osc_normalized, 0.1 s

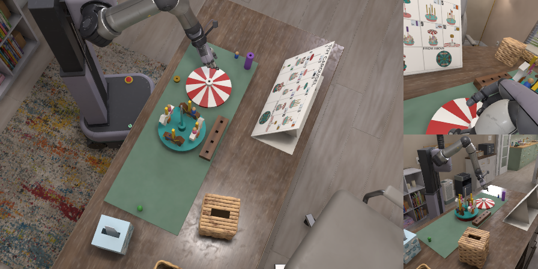R 513 -161 142, 49 2 -87, 5 -100 0, 26, tips 13 13 105, 13 66 106, 5 37 62, -8 33 55. Base. Camera 318 -1050 1671, 6 35 -93, 100 -9 4

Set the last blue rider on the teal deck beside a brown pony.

[0.074, 0.071, -0.027, -0.003, -0.005, 0.195, 0.35, 0.000, 0.000, 0.000, 0.000, 0.000, 0.000, 0.000, 0.000, 0.000, 0.000, 0.000, 0.000, 0.000, 0.000, 0.000]
